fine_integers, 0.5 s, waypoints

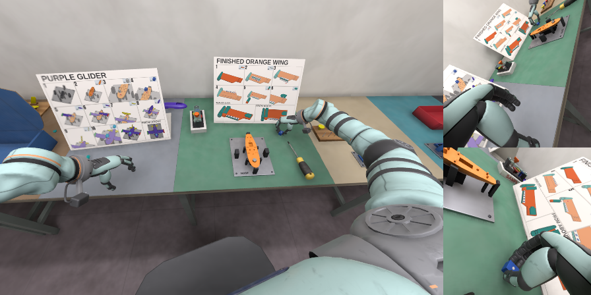R 536 -501 817, 0 0 -100, 86 52 0, 12, tips 13 26 104, 18 51 105, 4 51 105. L 430 168 932, 0 1 -100, -70 71 1, 58, tips 12 -4 104, 18 -75 106, 3 -75 106. Base. Head -19 46. Camera 124 -27 1379, 57 -23 -79, -33 -94 4
53594,-50121,81713,-15432,-27344,-14,1183,1294,2636,10400,1765,5067,10511,364,5091,10483,43034,16800,93184,-11925,29060,110,5844,1240,-359,10443,1763,-7460,10568,346,-7466,10557,0,0,0,-3347,8048

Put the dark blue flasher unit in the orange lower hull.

53584,-50085,84739,-15433,-27343,-16,0,1490,4694,9697,1669,3810,10054,366,4470,10263,43040,16797,93184,-11922,29057,92,5833,1266,-339,10435,1757,-7503,10562,350,-7453,10555,6,4,-3,-3347,8045
